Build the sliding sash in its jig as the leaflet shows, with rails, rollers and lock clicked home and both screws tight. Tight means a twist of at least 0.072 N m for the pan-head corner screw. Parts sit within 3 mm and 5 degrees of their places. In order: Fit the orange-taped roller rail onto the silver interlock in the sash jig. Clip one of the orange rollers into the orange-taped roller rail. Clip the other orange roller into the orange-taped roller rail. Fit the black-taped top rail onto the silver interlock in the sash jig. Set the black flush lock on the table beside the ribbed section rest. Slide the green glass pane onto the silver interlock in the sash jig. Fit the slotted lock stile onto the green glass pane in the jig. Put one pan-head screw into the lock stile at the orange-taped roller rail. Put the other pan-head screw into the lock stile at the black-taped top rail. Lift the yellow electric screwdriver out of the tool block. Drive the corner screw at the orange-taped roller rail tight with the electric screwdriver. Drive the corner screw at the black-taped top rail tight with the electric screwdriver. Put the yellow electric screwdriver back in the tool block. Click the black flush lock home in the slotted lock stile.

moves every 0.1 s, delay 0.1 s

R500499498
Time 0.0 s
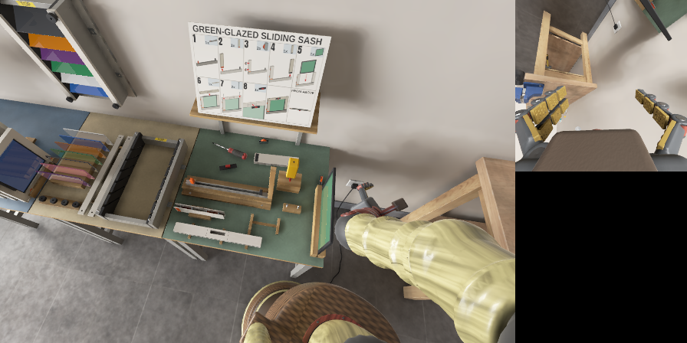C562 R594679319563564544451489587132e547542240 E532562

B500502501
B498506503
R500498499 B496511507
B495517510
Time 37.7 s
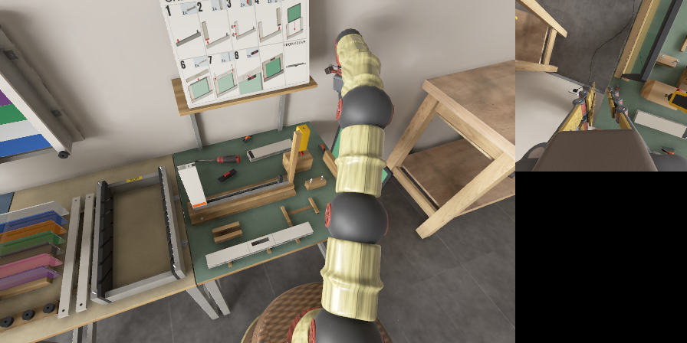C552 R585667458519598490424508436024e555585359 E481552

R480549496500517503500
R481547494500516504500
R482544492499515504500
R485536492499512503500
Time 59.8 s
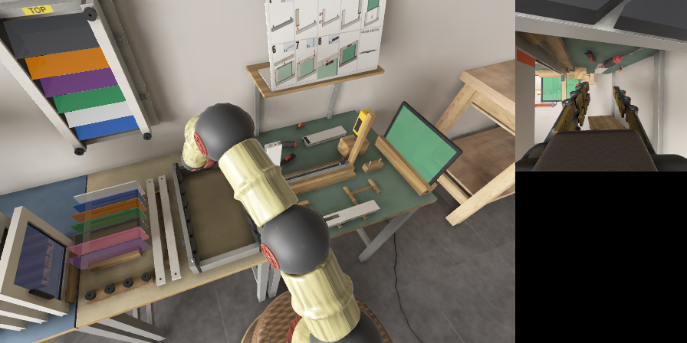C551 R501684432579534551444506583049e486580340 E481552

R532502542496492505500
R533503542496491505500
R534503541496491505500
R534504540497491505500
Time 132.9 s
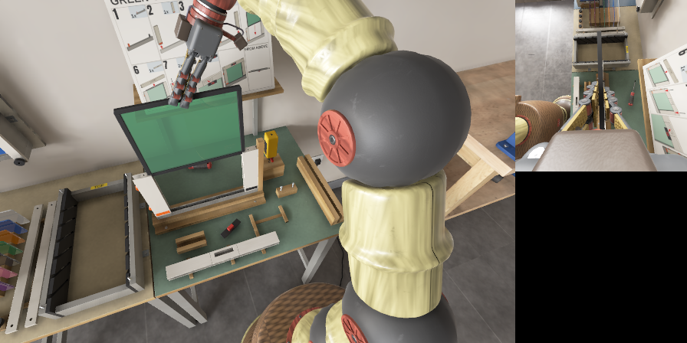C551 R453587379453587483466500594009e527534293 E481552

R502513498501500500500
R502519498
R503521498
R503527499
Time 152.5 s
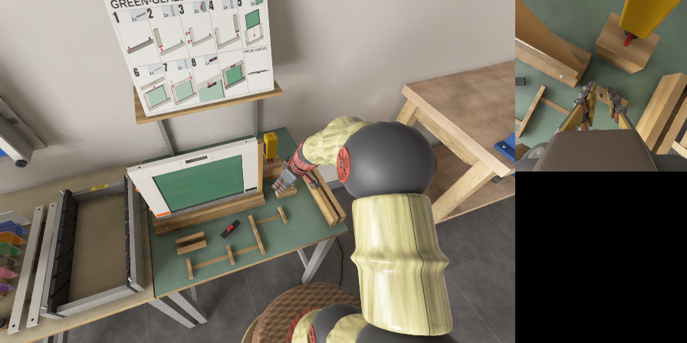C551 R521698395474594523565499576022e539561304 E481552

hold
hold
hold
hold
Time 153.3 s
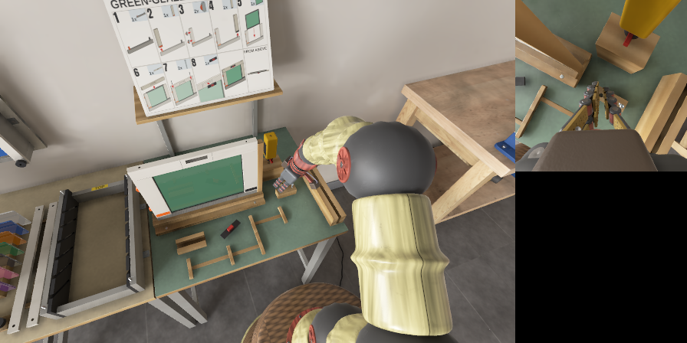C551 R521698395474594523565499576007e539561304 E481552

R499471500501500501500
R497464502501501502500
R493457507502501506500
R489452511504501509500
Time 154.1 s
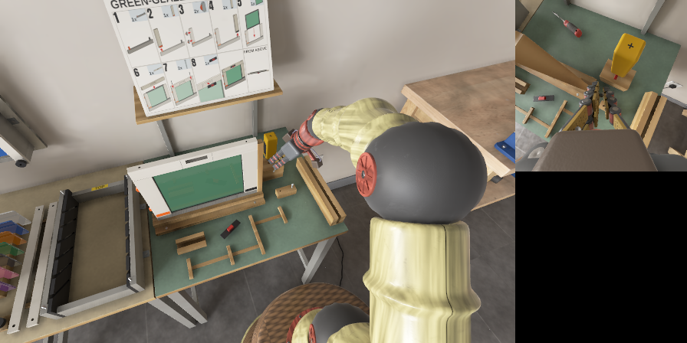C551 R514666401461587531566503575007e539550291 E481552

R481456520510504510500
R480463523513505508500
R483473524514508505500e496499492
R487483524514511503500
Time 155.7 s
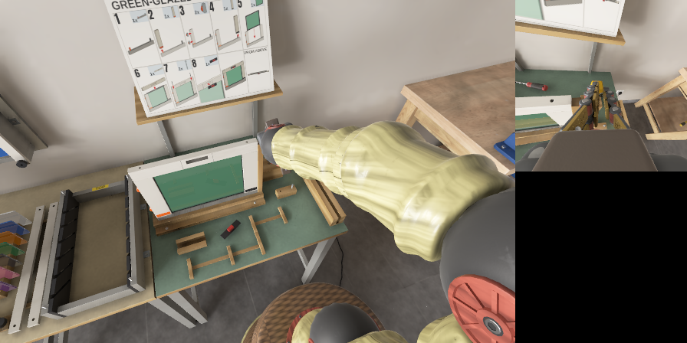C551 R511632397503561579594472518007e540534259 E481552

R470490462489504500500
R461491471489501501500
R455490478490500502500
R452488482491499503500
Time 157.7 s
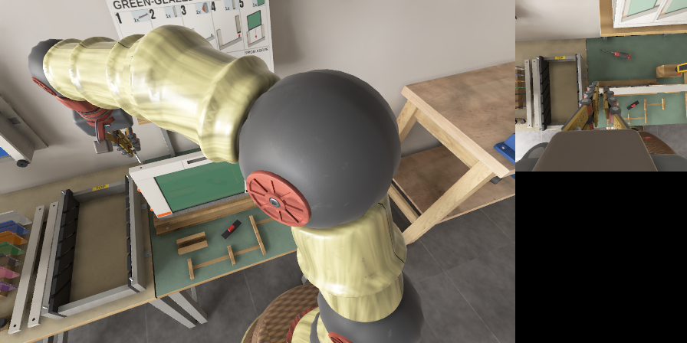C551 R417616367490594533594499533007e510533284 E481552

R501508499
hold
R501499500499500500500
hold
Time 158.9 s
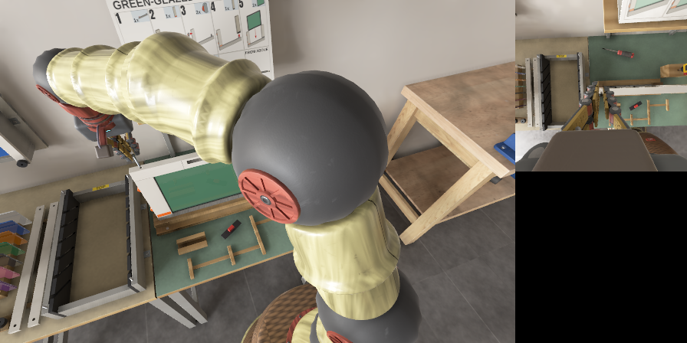C551 R416619367489594532594500534007e509533285 E481552

R501499501500500501500
R501500501
R502500500
R502501499
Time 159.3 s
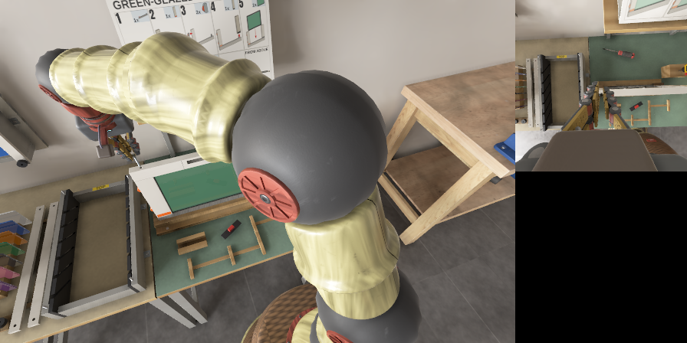C551 R416619367488594532594501534007e509533285 E481552

R502501499
R501501499
R501501500
R502501500
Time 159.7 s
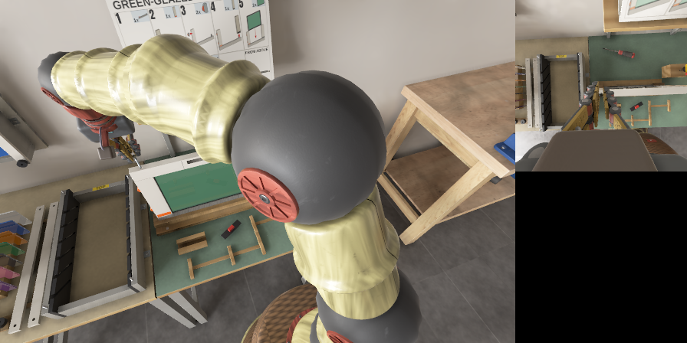C551 R415621367488594532594501534007e509533285 E481552

R502501499
R502501499
hold
hold
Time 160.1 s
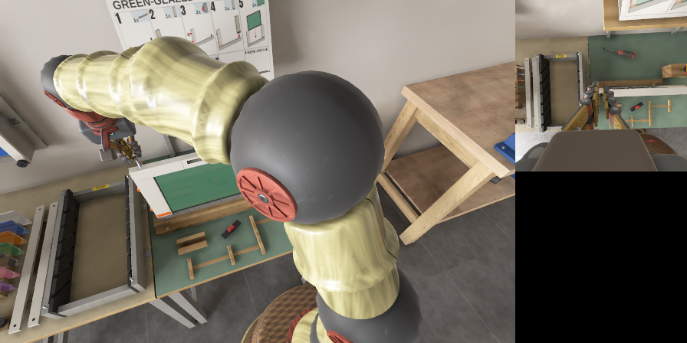C551 R416622367488594532594501534007e508533285 E481552

R501498499
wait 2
R502503499
R502508498
R501513499
R501514499
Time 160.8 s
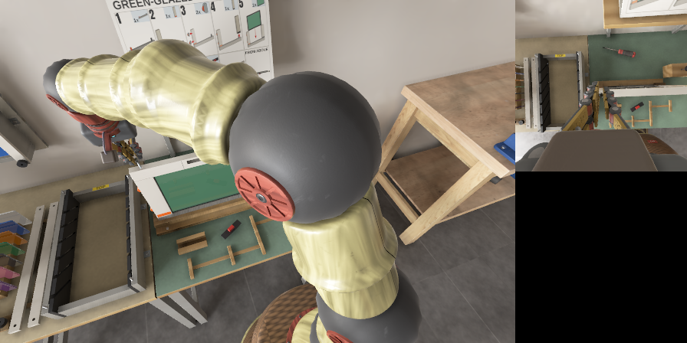C551 R416624367488594532594501534007e508534286 E481552

R502513499
R502509499501500501515
R502504499
R501500499500500500500
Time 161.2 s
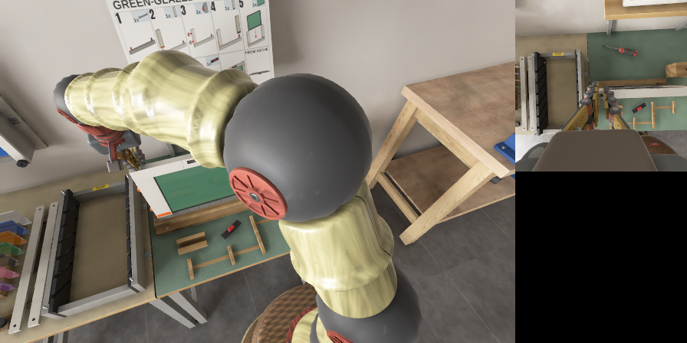C551 R416630367488594532594501534007e507534286 E481552

hold
hold
hold
hold
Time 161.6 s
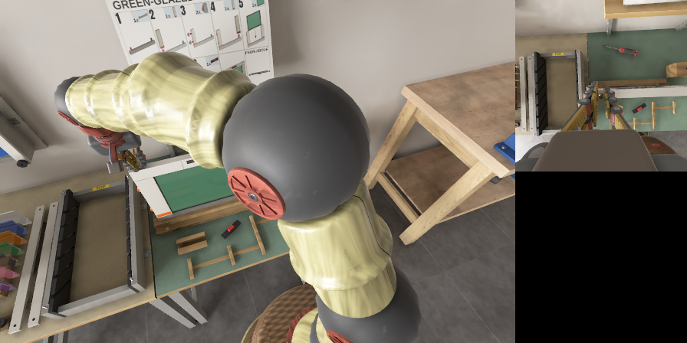C551 R415630367488594532594501534014e507535286 E481552

hold
R502498499
R503489497
R506480496
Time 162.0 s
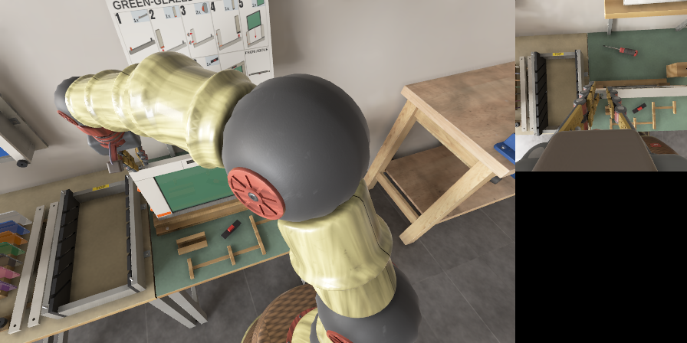C551 R415630367488594532594501534021e507535286 E481552

R513478500499500501500
R521483508498500501500
R531489519497500501500
R539494526496501501500
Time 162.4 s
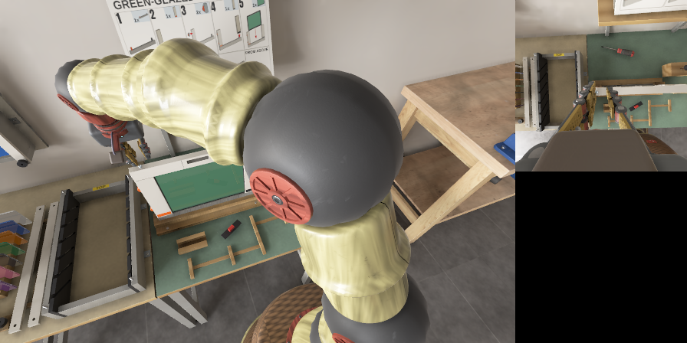C551 R420623368487594531594502534022e511533285 E481552

R543498529496501502500
R544501529497500502500
R544505529497500501500
R544507529497501500500
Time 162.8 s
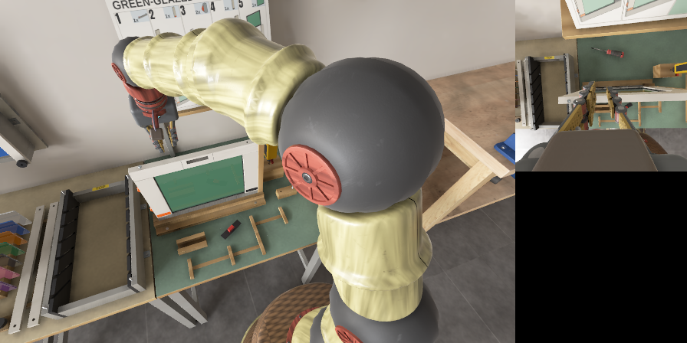C551 R438623380484595525594507533022e518531287 E481552

R544508528497501500500
R544508527498500501500
R545508526498500501500
R546508526
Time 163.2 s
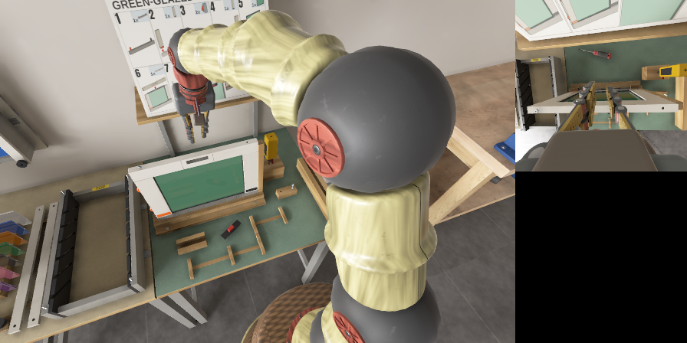C551 R456627393483596521594510532022e522532291 E481552

R546509525499501500500
R546510524
R547511522500500500500
R547512520
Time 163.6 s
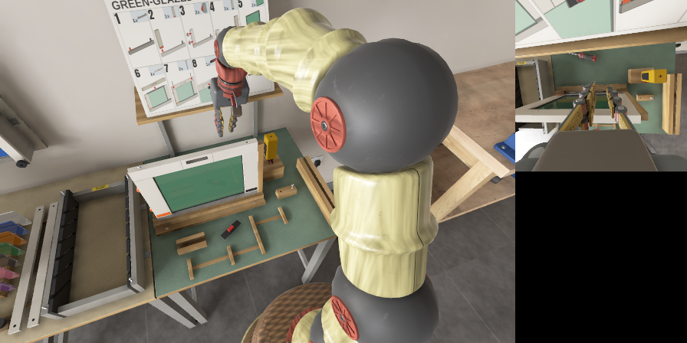C551 R476631404482597519594511532022e526534297 E481552

R548513518
R548515515
R548518508502500500500
R547521499
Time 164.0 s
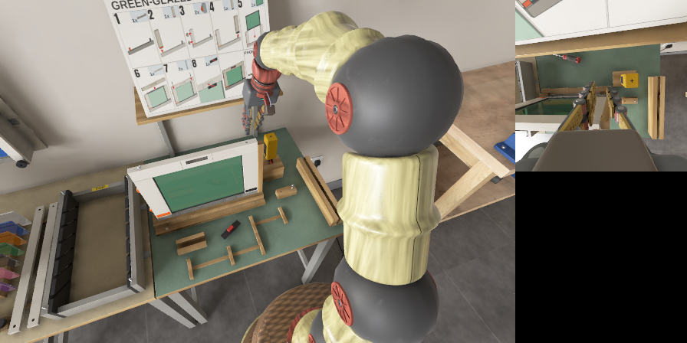C551 R496638412482597519594512532022e530535302 E481552

R543525489502499499500
R538530483502499499500
R531536480503500499500
R526540481503500499500
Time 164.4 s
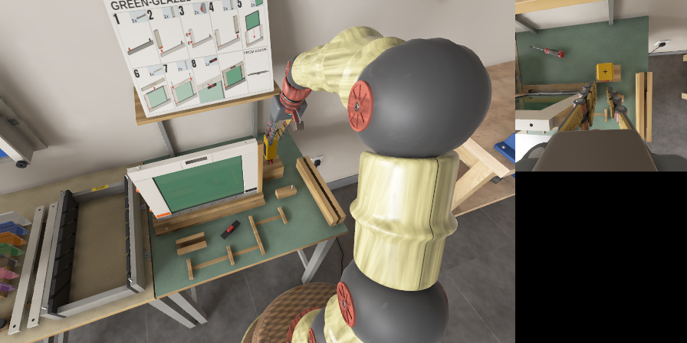C551 R515650409481596521594511534022e535536301 E481552

R522544484504499498500
R519546487504500498500
R518547488504500498500
R517546489504500497500
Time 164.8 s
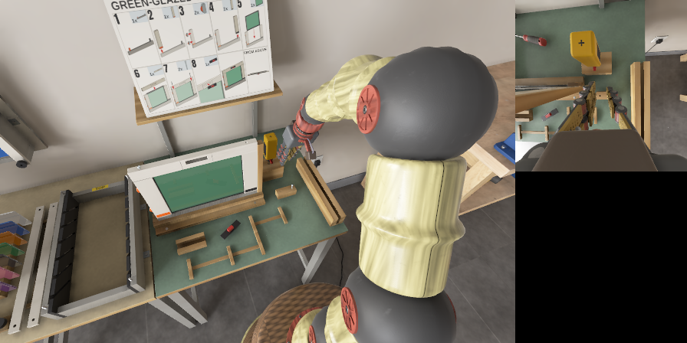C551 R525669403483595526594508534022e538538303 E481552

R516545490504501497500
R514542491504501497500
R510532493503501497500
R506520495503501498500
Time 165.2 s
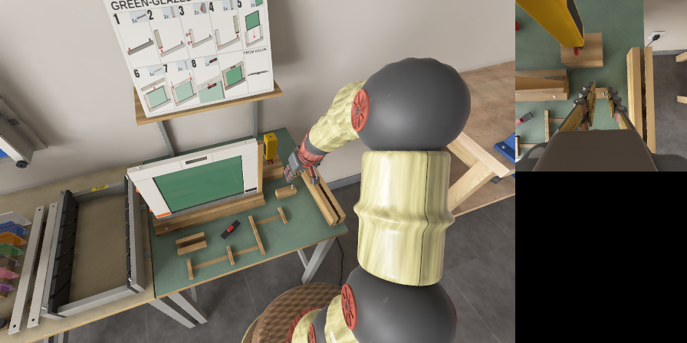C551 R532690399486594531594502534022e540544309 E481552

R503509497
hold
hold
hold
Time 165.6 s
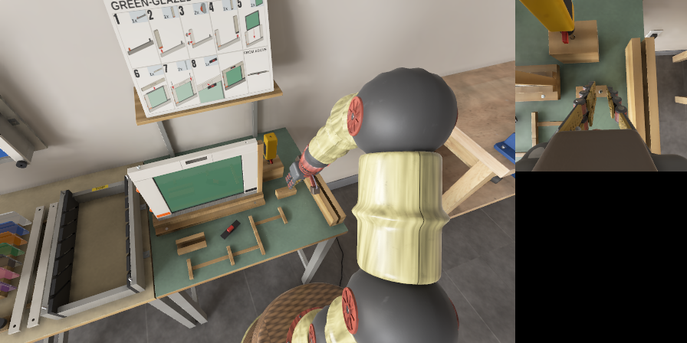C551 R534696398488593534594500533022e540547311 E481552

hold
hold
R499499499
R498499499
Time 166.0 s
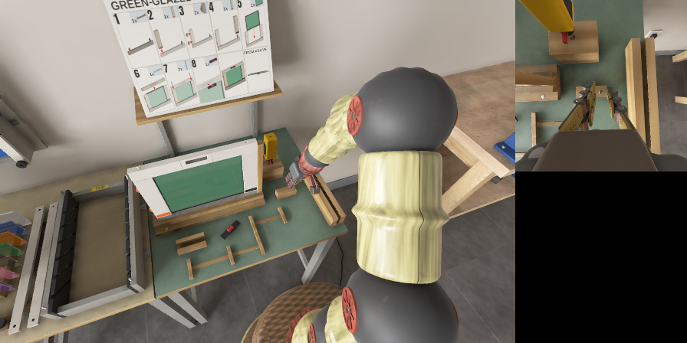C551 R534696398488593534594500533022e540547311 E481552

hold
hold
hold
R500502501500499499500
R500506502
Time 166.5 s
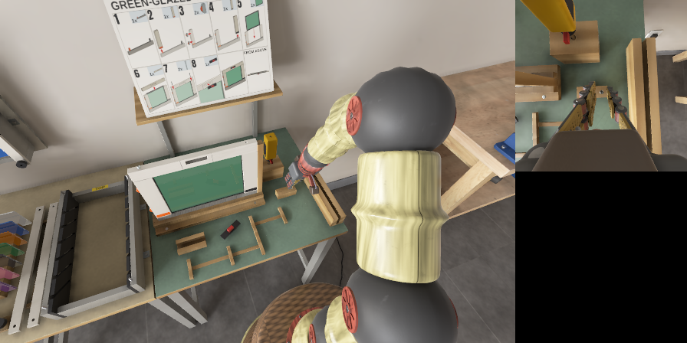C551 R533696398488593534594500533022e540547311 E481552

R500508502499500500500
R500507501499500500500
R500503501
hold
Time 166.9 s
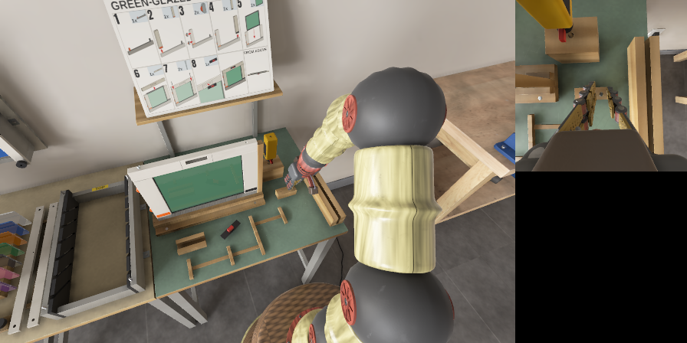C551 R533699399489594532594499534022e540549315 E481552

hold
R500498499500500500477
hold
hold
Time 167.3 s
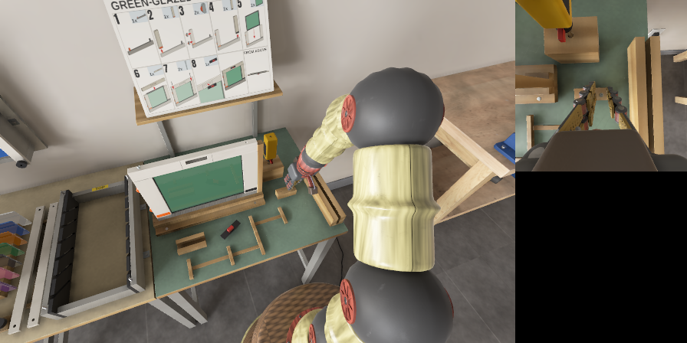C551 R533699400489594533594499534022e540550315 E481552

hold
hold
hold
hold
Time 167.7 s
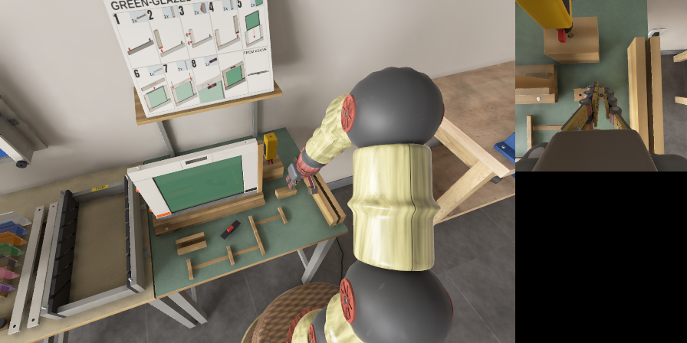C551 R533699400489594532594499534008e540550315 E481552

hold
hold
hold
R500497499
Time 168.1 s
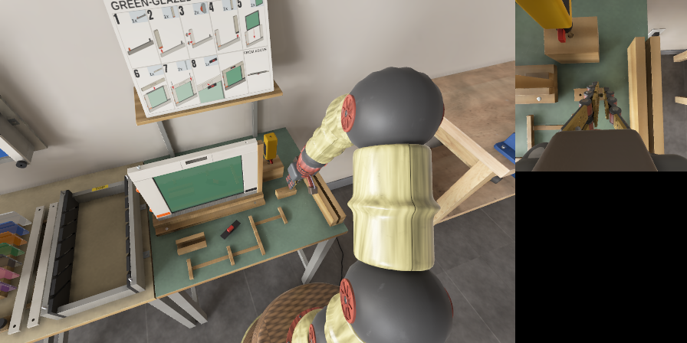C551 R533699400489594532594499534007e540550315 E481552

R500489499
R500480499
R499472499
R496468499
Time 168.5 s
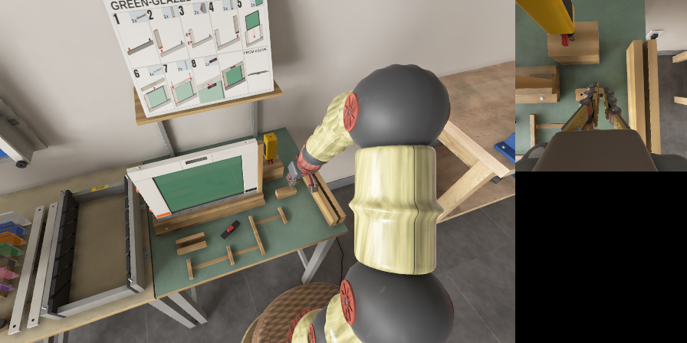C551 R533695400489594533594499534007e540547313 E481552

R486464502499500502500
R477462504497500504500
R472459505496500504500
R470456506496500503500
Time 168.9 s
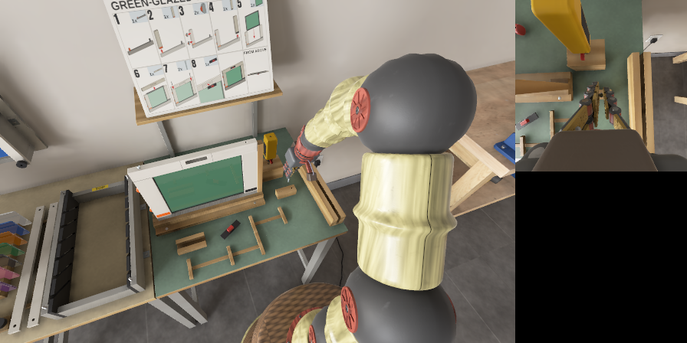C551 R527681401487594531594502534007e538540306 E481552

R471454506496500503500
R474453507497501503500
R479451510498501503500
R484450511
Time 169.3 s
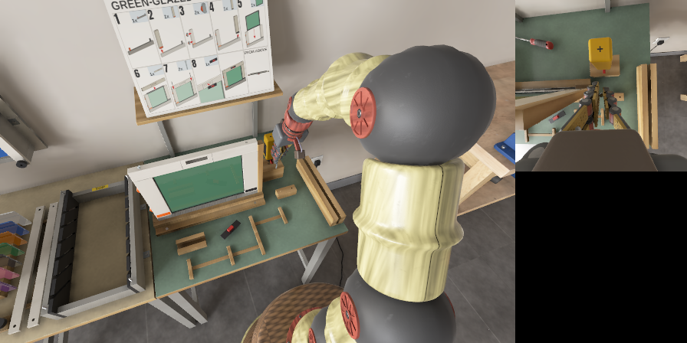C551 R515661404483595526594508533007e535536299 E481552

R486450511501500502500
R486450510503501501500
R482451503504501499500
R477453494505500498500
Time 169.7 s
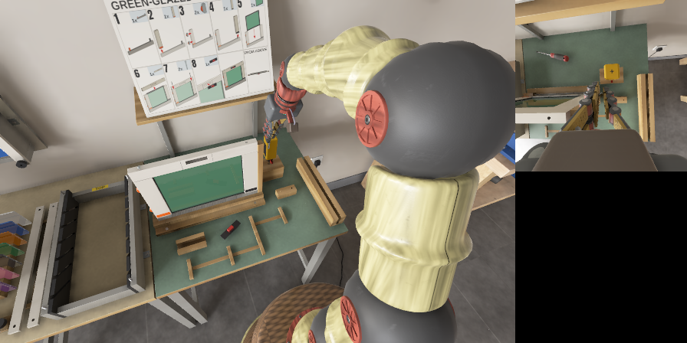C551 R508640408482594527594509532007e534532293 E481552

R473455486504499498500
R473459481503499498500
R476467476501499497500
R480477473500499497500
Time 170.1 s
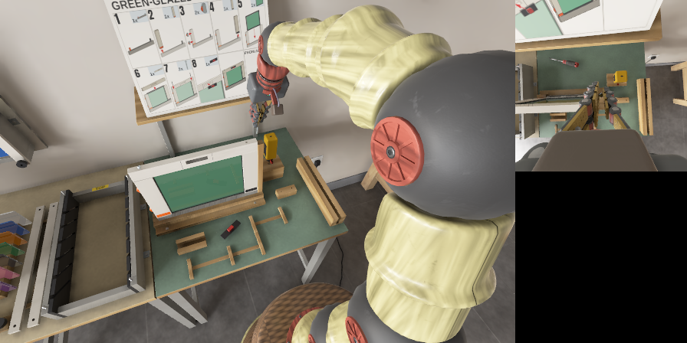C551 R497621404485593533594504533007e534529282 E481552

R486489476499499498500
R492499481499499499500
R497507490
R500511496
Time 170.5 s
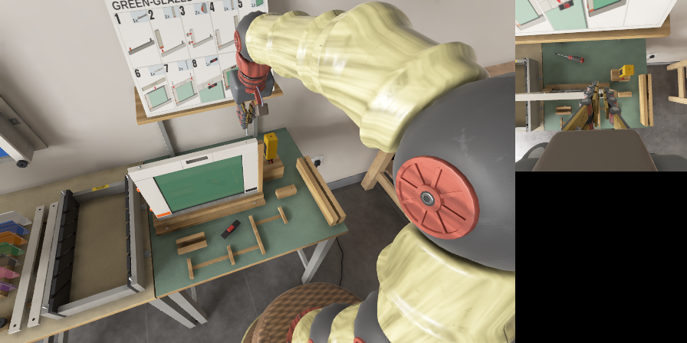C551 R490615394488594533594500534007e534528275 E481552

R502508499
hold
hold
hold
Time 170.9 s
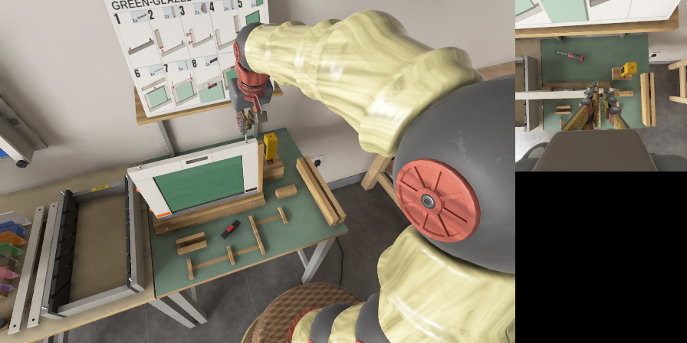C551 R490619393488594533594500534007e534528275 E481552

hold
hold
R502499500
hold
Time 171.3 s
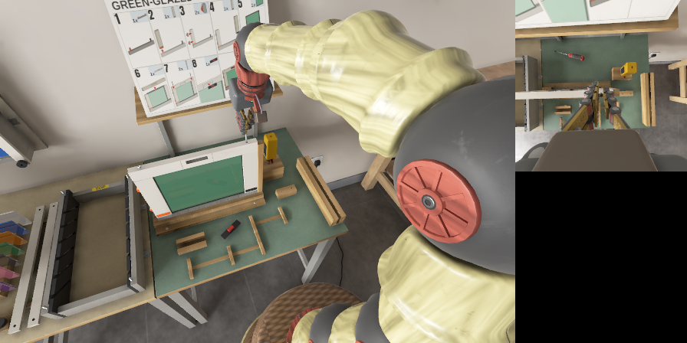C551 R490619393488594533594500534007e534528275 E481552

hold
hold
R502498499500500499500
R501499500
R501499500499500499500
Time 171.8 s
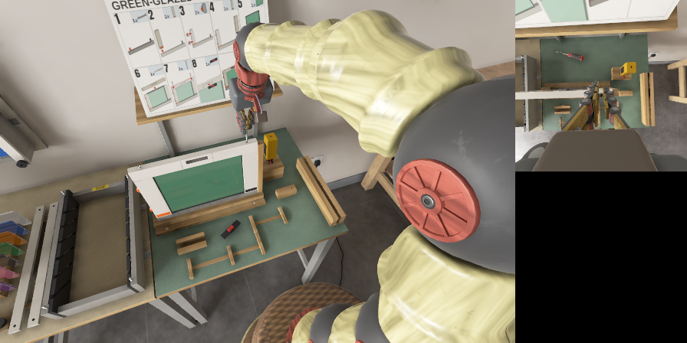C551 R490619393489594533594499534007e534528275 E481552

R501500500
R501500499
R501501499
R502501499
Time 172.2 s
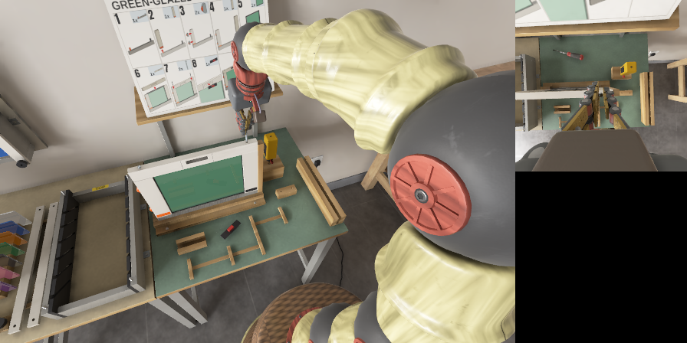C551 R489620393490594532594499534007e534528276 E481552

R502501499
R502501499
R501501499
R501502499
